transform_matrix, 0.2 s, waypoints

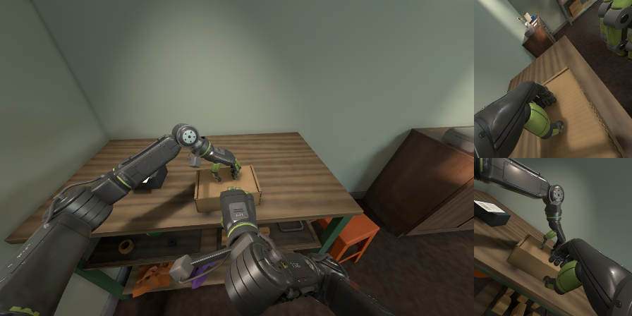R 363 26 140, 49 11 -86, 86 12 50, 31, tips 15 24 124, 21 70 125, 4 70 125, -13 71 122, -27 73 110. L 537 40 94, 5 -4 -100, -23 97 -5, 42, tips 15 -19 124, 21 -75 126, 4 -75 125, -12 -76 121, -27 -78 110. Base. Head 0 37. Camera 107 1 512, 80 0 -61, 0 -100 0
right matrix: -0.161 0.855 0.492 0.363 0.986 0.121 0.113 0.026 0.037 0.504 -0.863 0.140; gripper: 0.031; thumb: 0.015 0.024 0.124; index: 0.021 0.070 0.125; middle: 0.004 0.070 0.125; ring: -0.013 0.071 0.122; little: -0.027 0.073 0.110
left matrix: -0.972 -0.231 0.047 0.537 -0.233 0.972 -0.038 0.040 -0.037 -0.048 -0.998 0.094; gripper: 0.042; thumb: 0.015 -0.019 0.124; index: 0.021 -0.075 0.126; middle: 0.004 -0.075 0.125; ring: -0.012 -0.076 0.121; little: -0.027 -0.078 0.110
base: 0.000 0.000 0.000
head: -0.001 0.650

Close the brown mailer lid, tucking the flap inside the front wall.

right matrix: -0.161 0.855 0.494 0.363 0.986 0.121 0.113 0.026 0.037 0.505 -0.862 0.140; middle: 0.004 0.071 0.125; ring: -0.012 0.071 0.122
left matrix: -0.972 -0.231 0.043 0.537 -0.233 0.971 -0.045 0.040 -0.031 -0.054 -0.998 0.084; gripper: 0.043; thumb: 0.018 -0.017 0.124
